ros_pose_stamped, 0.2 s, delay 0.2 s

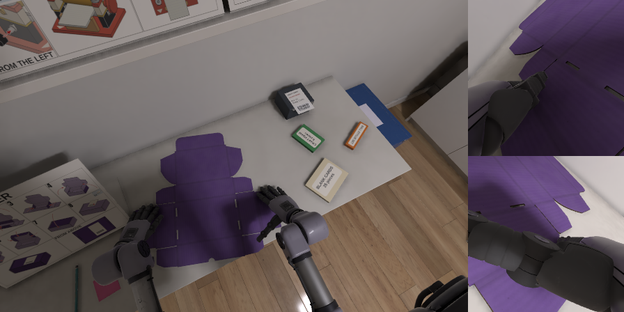R 287 -226 818, -8 -1 -100, 99 8 -8, 96, tips 121 1 40, 30 142 99, 5 154 102, -20 144 98, -44 120 88. L 410 206 819, -7 3 -100, -90 42 8, 28, tips 55 -104 74, 30 -142 99, 5 -153 102, -20 -145 97, -44 -121 87. Base. Camera 215 -26 1662, 38 -18 -91, -42 -91 0
right_pose: {position: {x: 0.2870, y: -0.2258, z: 0.8175}, orientation: {x: -0.677, y: -0.735, z: 0.029, w: 0.027}}
right_gripper: {position: 0.0960}
right_thumb: {thumb_x: 0.1213, thumb_y: 0.0005, thumb_z: 0.0404}
right_index: {index_x: 0.0301, index_y: 0.1417, index_z: 0.0992}
right_middle: {middle_x: 0.0050, middle_y: 0.1540, middle_z: 0.1018}
right_ring: {ring_x: -0.0201, ring_y: 0.1444, ring_z: 0.0979}
right_little: {little_x: -0.0438, little_y: 0.1201, little_z: 0.0881}
left_pose: {position: {x: 0.4098, y: 0.2064, z: 0.8190}, orientation: {x: 0.537, y: -0.843, z: -0.035, w: 0.022}}
left_gripper: {position: 0.0282}
left_thumb: {thumb_x: 0.0550, thumb_y: -0.1041, thumb_z: 0.0741}
left_index: {index_x: 0.0301, index_y: -0.1416, index_z: 0.0992}
left_middle: {middle_x: 0.0050, middle_y: -0.1528, middle_z: 0.1022}
left_ring: {ring_x: -0.0201, ring_y: -0.1449, ring_z: 0.0974}
left_little: {little_x: -0.0440, little_y: -0.1207, little_z: 0.0873}
base: {forward: 0.0000, left: 0.0000, turn_left: 0.000}

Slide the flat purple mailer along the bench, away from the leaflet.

right_pose: {position: {x: 0.2708, y: -0.2303, z: 0.8186}, orientation: {x: -0.647, y: -0.761, z: 0.034, w: 0.031}}
right_thumb: {thumb_x: 0.1213, thumb_y: 0.0002, thumb_z: 0.0404}
right_index: {index_x: 0.0299, index_y: 0.1434, index_z: 0.0967}
right_middle: {middle_x: 0.0050, middle_y: 0.1524, middle_z: 0.1028}
right_ring: {ring_x: -0.0202, ring_y: 0.1445, ring_z: 0.0978}
right_little: {little_x: -0.0437, little_y: 0.1201, little_z: 0.0871}
left_pose: {position: {x: 0.3522, y: 0.2191, z: 0.8190}, orientation: {x: 0.536, y: -0.843, z: -0.036, w: 0.024}}
left_gripper: {position: 0.0272}
left_thumb: {thumb_x: 0.0555, thumb_y: -0.1037, thumb_z: 0.0749}
left_index: {index_x: 0.0299, index_y: -0.1434, index_z: 0.0966}
left_middle: {middle_x: 0.0050, middle_y: -0.1518, middle_z: 0.1042}
left_ring: {ring_x: -0.0203, ring_y: -0.1452, ring_z: 0.0974}
left_little: {little_x: -0.0441, little_y: -0.1233, little_z: 0.0836}
base: {forward: -0.0001, left: -0.0001, turn_left: 0.000}
